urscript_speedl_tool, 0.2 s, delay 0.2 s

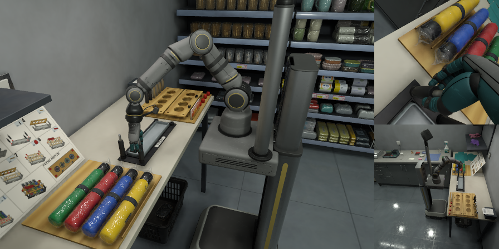R -200 587 825, 8 94 33, -24 34 -91, 18, tips 12 23 104, 17 53 105, 3 53 105. Base. Camera 1524, -1 51 86, 100 2 0

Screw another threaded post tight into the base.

speedl(in_tool([-0.006, 0.003, -0.001, 0.01, 0.75, 2.04]), a=5)
rq_move(244)
set_thumb([0.006, -0.004, 0.004])
set_index([0.000, 0.000, 0.000])
set_middle([0.000, 0.000, 0.000])
set_base([0.000, 0.000, 0.00])
